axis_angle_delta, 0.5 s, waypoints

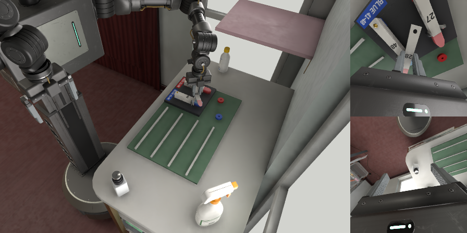R 340 -160 404, 0 0 -100, 0 100 0, 110. L 458 429 89, 1 0 -100, 64 77 0, 20. Base. Camera 908 -328 952, -39 51 -77, 78 63 2

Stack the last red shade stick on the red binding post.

right position: 0.0 0.0 0.0
left position: -5.0 7.7 -0.2; rotation: 0.00 0.00 1.00 46.8; gripper: 1.6
base: 0.0 0.0 0.0
